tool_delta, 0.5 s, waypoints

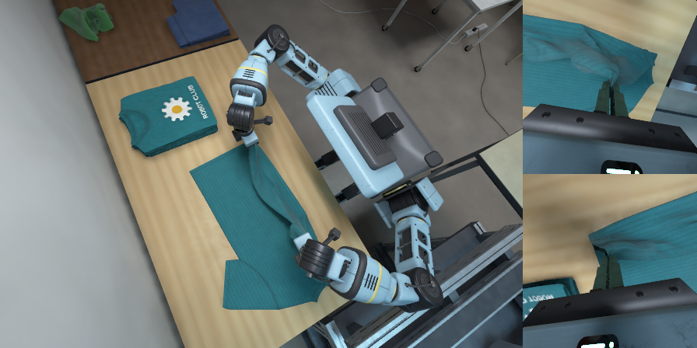R 57 869 436, 18 98 9, 46 0 -89, 2. L 240 803 25, 18 98 9, 46 0 -89, 5. Base. Camera 1005, 11 94 33, 99 -12 0

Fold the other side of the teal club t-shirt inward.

R508496496500500500498 L510500493500500500501 B500500500
